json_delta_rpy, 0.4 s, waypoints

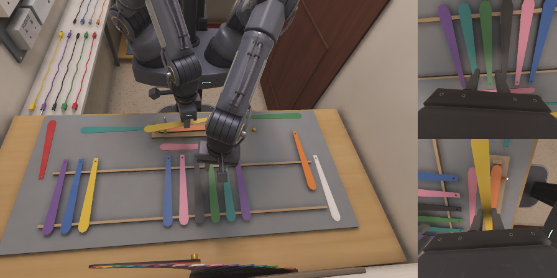R 401 -29 920, 0 0 -100, -99 -15 0, 19. L 571 53 910, 0 0 -100, -16 -99 0, 34. Base. Camera 857 -36 1552, -52 10 -85, 8 99 7

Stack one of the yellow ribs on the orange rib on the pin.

{"right": {"position": {"x": -17.6, "y": 35.4, "z": -6.8}, "rotation": {"roll": -0.3, "pitch": 0.0, "yaw": -8.4}, "grip": 0.12}, "left": {"position": {"x": 20.7, "y": -4.0, "z": -34.0}, "rotation": {"roll": -0.1, "pitch": -0.6, "yaw": 8.4}}, "base": {"forward": 0.0, "left": 0.2, "turn_left": 0.0}}
